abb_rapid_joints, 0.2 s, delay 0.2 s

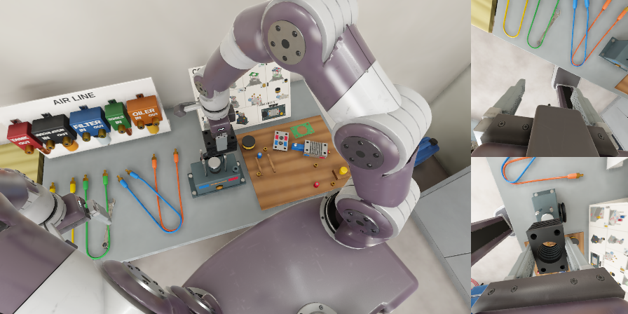R joints -17 26 20 100 -1 34 123, 433 -77 283, 0 -1 -100, 96 -27 0, 57. L joints 24 15 14 120 0 31 -24, 352 316 321, 0 0 -100, 0 -100 0, 94. Torso joints 861. Base. Camera 63 97 906, 41 -25 -88, -52 -85 0
T_ROB_R: MoveAbsJ [-17.1,26.0,19.7,100.4,-0.8,33.9,123.2], vmax, fine, tool0;
T_ROB_R: g_MoveTo 56.8;
T_ROB_L: MoveAbsJ [23.7,14.5,14.5,120.0,0.1,31.0,-23.8], vmax, fine, tool0;
T_ROB_L: g_MoveTo 94.0;
Set_torso [860.8];
Set_base [0.0,0.0,0.0];

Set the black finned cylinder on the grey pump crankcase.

T_ROB_R: MoveAbsJ [-19.8,28.8,19.4,97.5,-0.9,34.4,126.0], vmax, fine, tool0;
T_ROB_R: g_MoveTo 46.7;
T_ROB_L: MoveAbsJ [23.7,14.5,14.5,120.0,0.1,30.9,-23.8], vmax, fine, tool0;
Set_base [0.0,-0.1,0.0];
